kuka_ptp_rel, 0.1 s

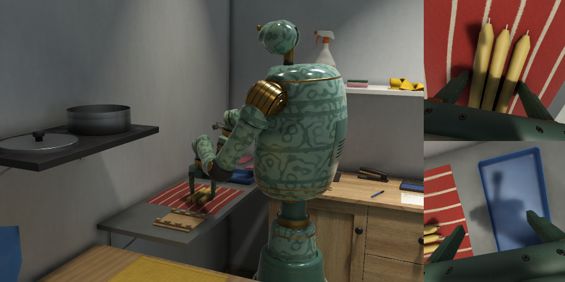R joints 27 44 -38 117 76 -115 83, 425 -255 110, 26 -2 -96, 0 -100 2, 110. L joints 33 1 -52 83 66 -124 6, 398 2 22, 1 0 -100, -100 -1 -1, 88. Torso joints 419. Base. Camera -454 1641 652, 43 -88 -21, -90 -44 0

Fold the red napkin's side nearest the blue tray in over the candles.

L: GRIP(77.4)
